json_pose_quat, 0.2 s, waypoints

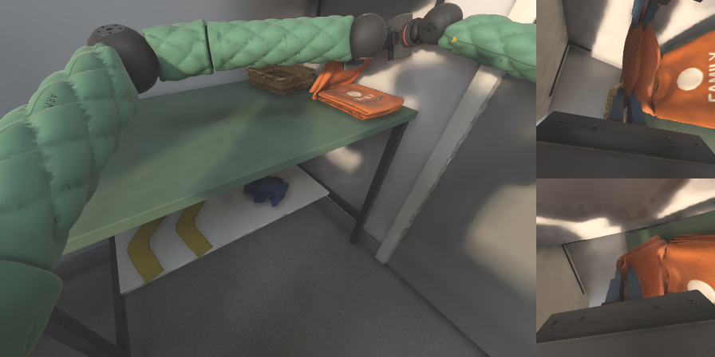R 1024 -311 172, 83 43 -36, -29 -22 -93, 8. L 936 -192 171, 95 -3 -30, -30 -23 -93, 8. Base. Head 3 39. Camera 147 0 308, 77 4 -64, 5 -100 0
{"right": {"position": [1.024, -0.311, 0.172], "rotation": [0.474, -0.719, 0.406, -0.308], "gripper": 0.008}, "left": {"position": [0.936, -0.192, 0.171], "rotation": [0.359, -0.624, 0.508, -0.473], "gripper": 0.008}, "base": [0.000, 0.000, 0.000], "head": [0.050, 0.681]}

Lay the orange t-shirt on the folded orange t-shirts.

{"right": {"position": [1.005, -0.327, 0.157], "rotation": [0.462, -0.727, 0.409, -0.302], "gripper": 0.005}, "left": {"position": [0.916, -0.203, 0.156], "rotation": [0.358, -0.625, 0.508, -0.473], "gripper": 0.006}, "base": [0.000, 0.000, 0.001]}
